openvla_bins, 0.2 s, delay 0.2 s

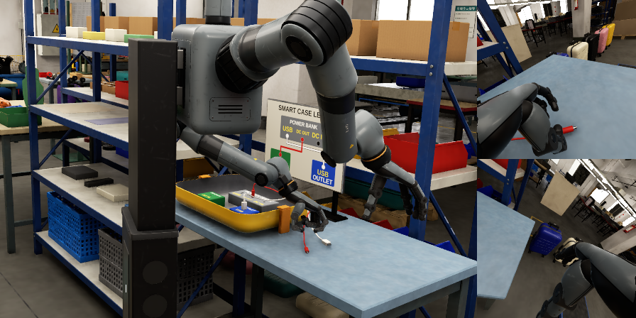R 345 122 1296, -4 97 22, 95 -3 30, 96, tips 17 -13 122, 29 106 123, 6 107 125, -18 107 121. L 214 227 1745, -3 98 -19, -98 -6 -18, 14, tips 18 -25 107, 26 -67 109, 6 -44 75, -13 -40 67. Base. Camera 651, 4 -97 -22

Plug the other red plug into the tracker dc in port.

128 128 128 128 128 128 255 128 128 128 128 128 128 128 128 128 128 128 128 129 136 129 126 127 127 38 128 128 128 128 128 128 128 128 128 128 128 128 128 128 128
